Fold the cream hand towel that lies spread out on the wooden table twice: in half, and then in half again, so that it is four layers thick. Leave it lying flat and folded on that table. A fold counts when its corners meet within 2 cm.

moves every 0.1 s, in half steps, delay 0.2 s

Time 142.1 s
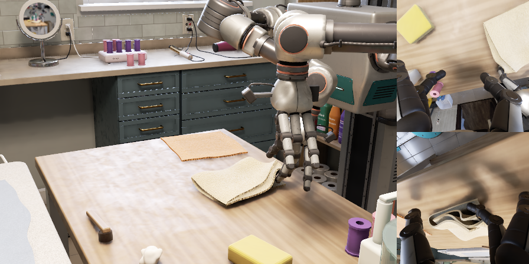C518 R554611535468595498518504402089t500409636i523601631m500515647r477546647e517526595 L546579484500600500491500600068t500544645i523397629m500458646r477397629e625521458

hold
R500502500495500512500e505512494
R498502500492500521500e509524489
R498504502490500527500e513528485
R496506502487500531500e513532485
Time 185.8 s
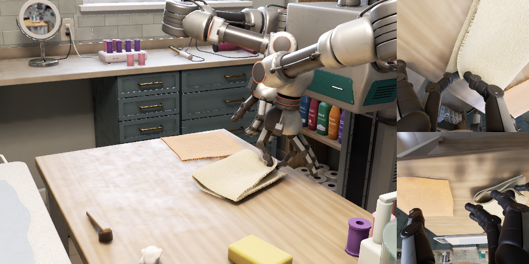C518 R535596572466593484544500410083t500410637i523560647m500512647r477520646e488529634 L550608541487599505408486537003t500511645i523399630m500490646r477399630e589517470

R448506473
R464516473
R478522478
R487524491
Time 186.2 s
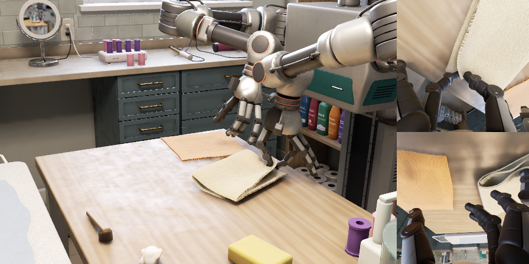C518 R523598566466593484544500410083t500410637i523560647m500512647r477520646e486530639 L550608541487599505408486537003t500511645i523399630m500490646r477399630e589517470

R492522501
R493520505
R495520506
R495518506
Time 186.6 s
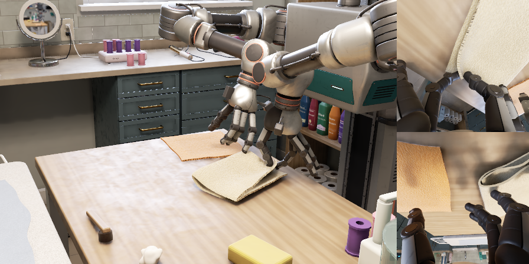C518 R522602566466593484544500410083t500410637i523560647m500512647r477520647e486534639 L550608541487599505408486537003t500511645i523399630m500490646r477399630e589517470

R495516506
R496514504
R496512504
hold
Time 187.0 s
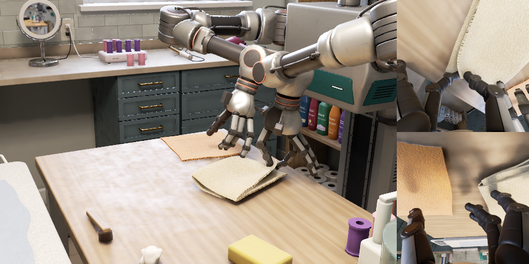C518 R521606567466593483544500410083t500410637i523561647m500512647r477520646e485536641 L550608541487599505408486537003t500511645i523399630m500490646r477399630e589517470

R500502500
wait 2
Lm500491500
hold
Lm500485503
